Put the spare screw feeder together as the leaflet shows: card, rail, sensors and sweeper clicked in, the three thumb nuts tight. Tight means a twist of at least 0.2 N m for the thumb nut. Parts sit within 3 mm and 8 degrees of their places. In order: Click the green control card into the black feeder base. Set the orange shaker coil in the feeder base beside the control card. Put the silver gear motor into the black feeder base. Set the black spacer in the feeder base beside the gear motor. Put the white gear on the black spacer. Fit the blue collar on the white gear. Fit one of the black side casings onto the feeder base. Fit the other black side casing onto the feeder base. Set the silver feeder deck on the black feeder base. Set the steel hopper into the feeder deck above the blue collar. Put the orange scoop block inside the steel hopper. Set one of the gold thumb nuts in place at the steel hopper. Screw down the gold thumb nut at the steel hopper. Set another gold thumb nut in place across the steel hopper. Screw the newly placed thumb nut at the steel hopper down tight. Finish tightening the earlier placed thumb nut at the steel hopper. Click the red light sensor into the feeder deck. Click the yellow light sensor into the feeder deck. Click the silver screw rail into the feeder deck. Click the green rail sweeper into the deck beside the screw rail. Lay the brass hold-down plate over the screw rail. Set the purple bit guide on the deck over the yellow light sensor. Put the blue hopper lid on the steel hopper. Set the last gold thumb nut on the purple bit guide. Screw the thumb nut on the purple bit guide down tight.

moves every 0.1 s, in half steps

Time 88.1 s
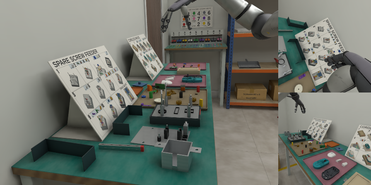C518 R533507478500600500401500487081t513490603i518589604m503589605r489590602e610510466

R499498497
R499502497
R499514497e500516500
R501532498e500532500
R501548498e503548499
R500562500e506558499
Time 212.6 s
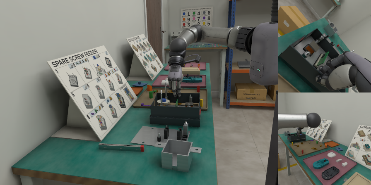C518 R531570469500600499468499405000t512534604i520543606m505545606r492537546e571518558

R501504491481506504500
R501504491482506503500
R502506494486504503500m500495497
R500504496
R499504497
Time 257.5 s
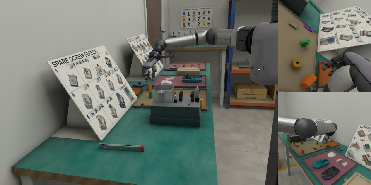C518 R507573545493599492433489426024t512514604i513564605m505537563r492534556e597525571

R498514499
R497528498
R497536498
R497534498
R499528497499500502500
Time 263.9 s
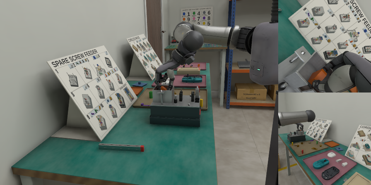C518 R517560459495600501404495526010t513523605i513553605m506537555r492535549e550514528

R502500508496504495500
R503500511497504493500
hold
R502502504
R502504501
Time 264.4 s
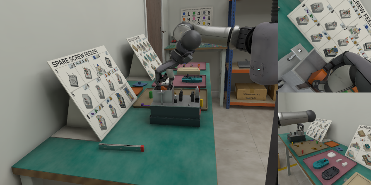C518 R517561461499600499404499528010t513523605i513553605m506537555r492535549e550514530

hold
R501504498
hold
R501502498
R502502497
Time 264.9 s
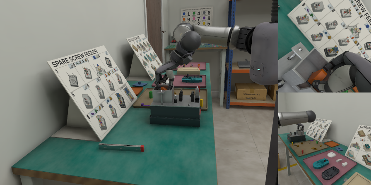C518 R517562461499600500404499528010t513523605i513553605m506537555r492535549e550514530

hold
hold
R503500499
hold
R502500501
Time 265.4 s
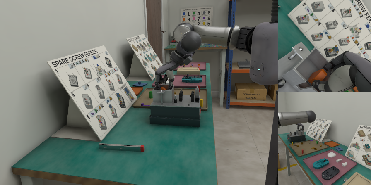C518 R518562461499600500404499528010t513523605i513553605m506537555r492535549e550514530

R499500502
hold
R498500499
R499500497
hold
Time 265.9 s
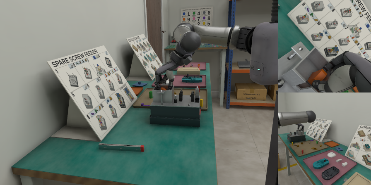C518 R517562461499600500404499528010t513523605i513553605m506537555r492535549e550514530

R502502497
hold
hold
R501502498
hold
hold
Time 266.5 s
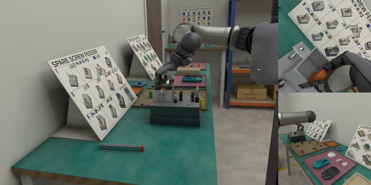C518 R517563461499600500404499528010t513523605i513553605m506537555r492535549e550515530

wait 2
Rt500504499i500497499
Rt500501500i500500501
Rt500498500i500502500
Rt500497500i500503500
Rt500497500
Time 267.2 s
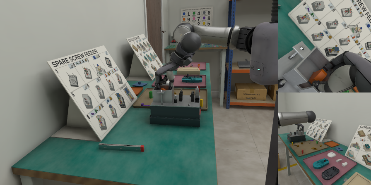C518 R517563461499600500404499528011t512521605i513553605m506537555r492535549e550515530

hold
Rt500497500i500504500
Rt500496500i500505500
Ri500506500
Rt500495500
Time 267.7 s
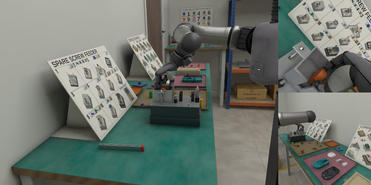C518 R518563461499600500404499528011t513522605i514553605m506537555r492535549e550515530

Rt500494500i499508501
Rt500493500
Ri499509501
R500496500t500492500i499509501
Rt500491500i499510500
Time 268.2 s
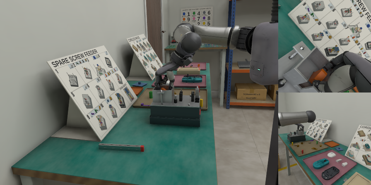C518 R518563461499600500404499528010t513522604i513553605m506537555r492535549e550515530

R500494500t500490500
R501494498i499511501
R501494498t499489500i499512501
R499494497i499513501
R499494497t499488501i499513501
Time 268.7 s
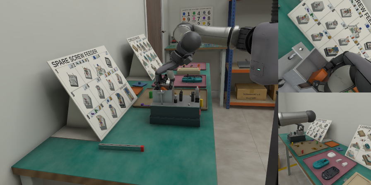C518 R518562461499600500404499528011t513522604i513554605m506537555r492535549e550514530

R501494498t499487501
Ri499514501
R501496498t500487501
R501494498i499514501
R501492498
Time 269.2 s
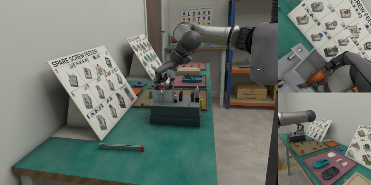C518 R517561461499600500404499528014t513520605i513555605m506537555r492535549e550514530

R501490498t499487500i498514501e500506504
R500488500e501502503
R500484500i499512501
R500478500t500496500i499508501m500500507r500499506
R501476498t501508499i501495499m500500506r500499505
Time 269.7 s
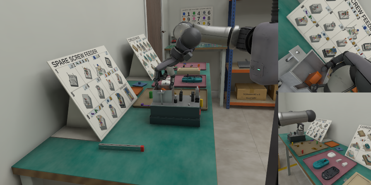C518 R518559461499600500404499528022t512514605i512561606m506537555r492535550e550513530

R501478498t501511499i501491498m500500503r500500502
Rt501511499i501490498m500500498r500500498
Rt500506499
Rt499497501i499503501m500500503r500500503
Rt499497501
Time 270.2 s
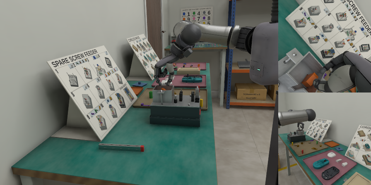C518 R517556461499600500404499528008t513525604i513553604m506536558r492534552e551512530

Rm500501503r500500503
R501496498500498500500t500499500m500500501
R505484503500492500500
R510470511500484500500t500497500i500503500
R518462521500472500500t500492500i500508500
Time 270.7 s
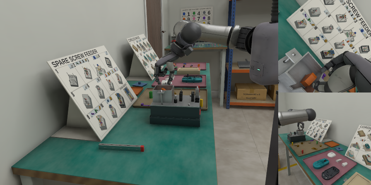C518 R518554462499600499403499525014t512521605i512558605m506536562r492534556e552511532

R524464529500460500500i500507500e534496562
R527472536500454500500e541506573
R529480537500452500500e546512574
R527488536500450500500e550516574
R525490535500450500500e553516569
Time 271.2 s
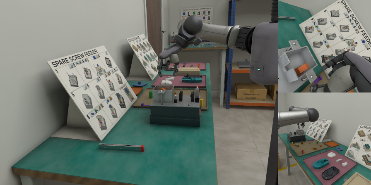C518 R522549468499600499400499498024t512514605i512565605m506536562r492534556e560511545

R526492533500450500500e554520565
R525494532500450500500
R525498532500450500500
R523500531500452500500
R522504528500452500500
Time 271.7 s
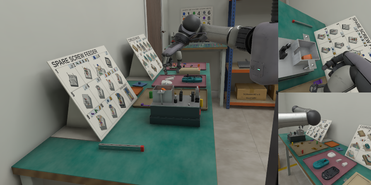C518 R527548475499600499407499464025t512514605i512565605m506536562r492534556e571515558

R521508527500450500500
R521512527500450500500
R519516526500450500500
R518520523500450500500
R517524522502450501500
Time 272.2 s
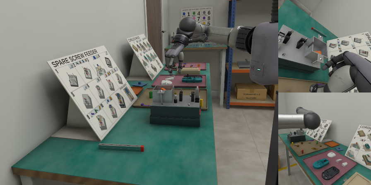C518 R532550482500600499427499431025t512514605i512565605m506536562r492534556e581519565

R514526518502450501500
R513530517500450500500
R512534515500450500500
R510536514500452500500
R510540511500450500500
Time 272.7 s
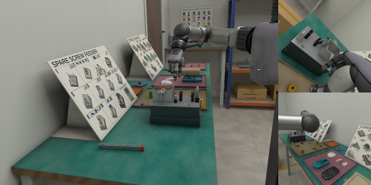C518 R534557485500600499455499411025t512514605i512565605m506536562r492534556e586521567

R508542510500450500500
R507546507500450500500
R506550506502452501500
R506558506502454501500
R505560503502460501500
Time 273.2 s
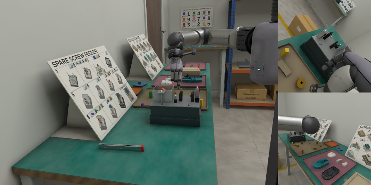C518 R536565487500600499484499401025t512514605i512565605m506536562r492534556e584524567

R503558502500472500500e490522494
R502550501
R503534499
hold
R501506498
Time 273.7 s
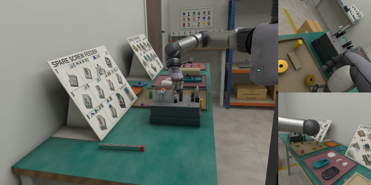C518 R536576488500600499500499400025t512514605i512565605m506536562r492534556e583527566

hold
hold
R499514497
R499526497502500501500
R499534497
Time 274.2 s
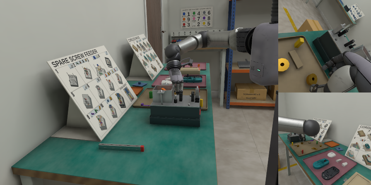C518 R536578488500600500500500400025t512514605i512565605m506536562r492534556e582527566

R498534499
R498528499
R499524497
R501518498
R501514498
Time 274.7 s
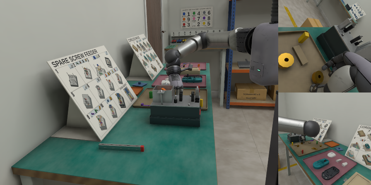C518 R536584488500600500500500400025t512514605i512565605m506536562r492534556e582529565

hold
hold
hold
Rt500505500i500495500
Rt500506500
Ri500495500
